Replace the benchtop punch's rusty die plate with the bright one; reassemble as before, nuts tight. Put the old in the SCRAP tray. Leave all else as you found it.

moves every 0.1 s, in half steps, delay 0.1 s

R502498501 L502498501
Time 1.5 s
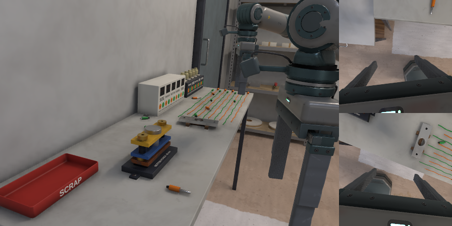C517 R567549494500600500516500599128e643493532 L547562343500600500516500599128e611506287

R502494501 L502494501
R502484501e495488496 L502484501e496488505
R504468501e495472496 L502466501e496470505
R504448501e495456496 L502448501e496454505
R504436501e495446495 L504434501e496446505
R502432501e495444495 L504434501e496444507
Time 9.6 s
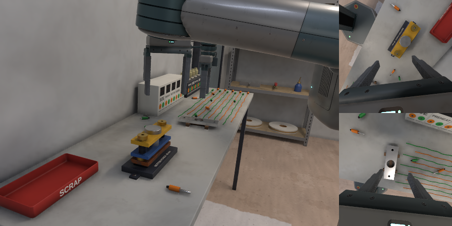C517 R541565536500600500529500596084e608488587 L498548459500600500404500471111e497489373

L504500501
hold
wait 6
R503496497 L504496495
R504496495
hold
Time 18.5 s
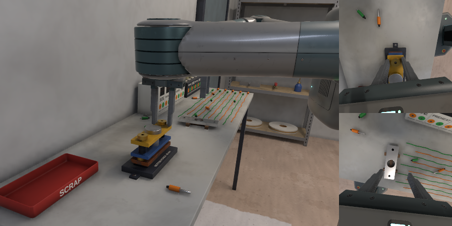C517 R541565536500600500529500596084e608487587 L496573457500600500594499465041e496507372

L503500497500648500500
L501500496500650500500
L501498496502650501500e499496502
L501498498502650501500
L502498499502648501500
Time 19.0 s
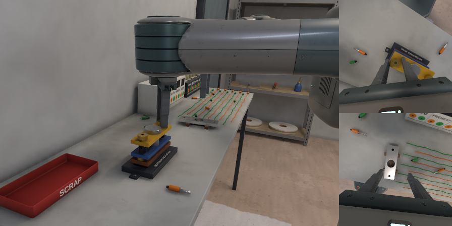C517 R541565536500600500529500596084e608487587 L496573456500600499514499401041e496506372

L502498499500648500500
L501498498500648500500e500496500
L501498498500648500500
L501498498500636500500
L502498499500562500500
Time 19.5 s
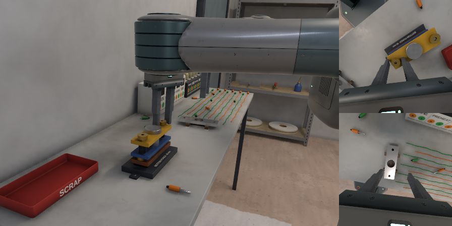C517 R541565536500600500529500596084e608487587 L496573457500600500420500440041e496505372

L502498499500472500460e500500500
L502498499500398500500
L501498496500364500500
L501498496500354500500e500500500
L501498496502352501500
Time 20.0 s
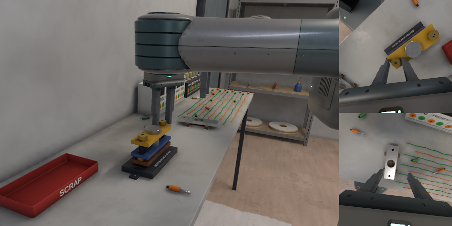C517 R541565536500600500529500596084e608487587 L496573457500600500429500430041e496505372

L501498498499352502500
L502496499500352500500
L502496499500350500500
L502496499500350500500e500502500
L502496499499350502500
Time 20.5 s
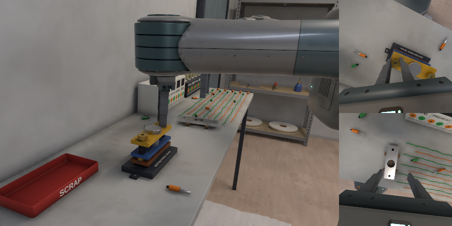C517 R541565536500600500529500596084e608487587 L496573456500600500526500404028e496506371

L502496499499352502500
L502496499499352502500
L502496499502352501500
L502496499502350501500e501508498
L502498499502350501500
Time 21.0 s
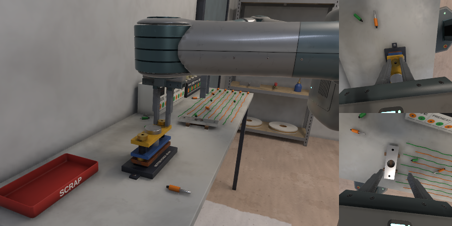C517 R541565536500600500529500596084e608488587 L496573456500600499597500476028e496506372

L502498499500350500500
L502498499500352500500e500504506
L502498499500352500500
L502498499500352500500
L502496499500350500500
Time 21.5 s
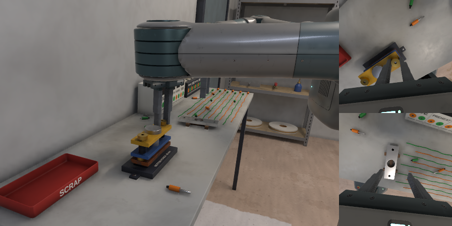C517 R541565536500600500529500596084e608488587 L496573456500600500567500574028e496507371

L502496499500350500500e501508504
L502496499500350500500
L502496499500352500500
L502496499500352500500e500504506
L502496499500352500500
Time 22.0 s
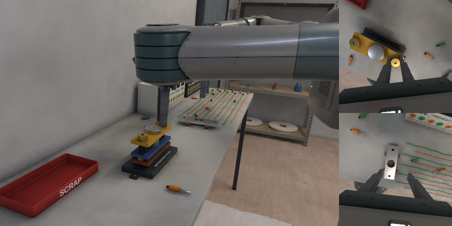C517 R541565536500600500529500596084e608487587 L496573456500600500468500595028e496509371

L502496499500356500500
L502496499500392500500
L502498499500438500500
hold
hold
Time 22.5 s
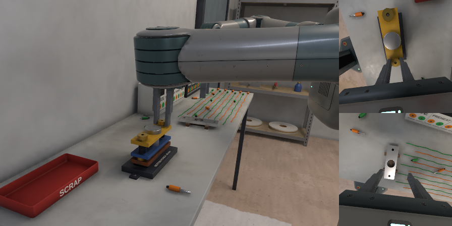C517 R541565536500600500529500596084e608487587 L496573456500600500407500536028e497510372

hold
hold
L502498499500546500513
L502498499500592500500e499492502
L502498499500630500500
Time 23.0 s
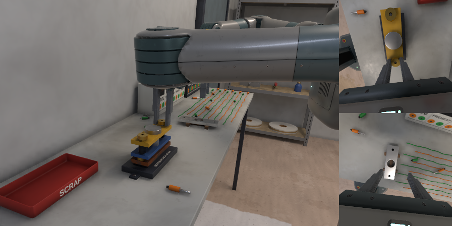C517 R541565536500600500529500596084e608487587 L496573457500600500407500537028e497511372

L502498499500644500500
L502498499500648500500
L501498496500648500500e499492502
L501498496500648500500
L501496496500648500500
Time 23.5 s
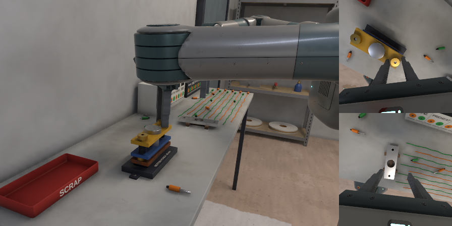C517 R541565536500600500529500596084e608487587 L496573457500600500480500598041e496509372

L501498496500650500500
L501498498500650500500e499490502
L501498498500650500500
L501498498500648500500
L502498499500648500500
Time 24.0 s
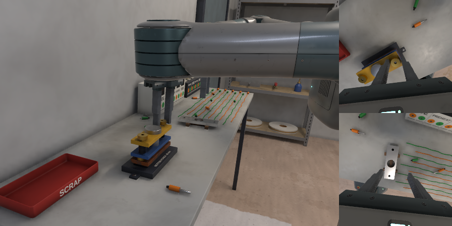C517 R541565536500600500529500596084e608488587 L496573457500600500576500565041e496507371

L503498497500648500500
L503498497500650500500
L501498498500650500500e499490502
L501498498500650500500
L501498498500648500500
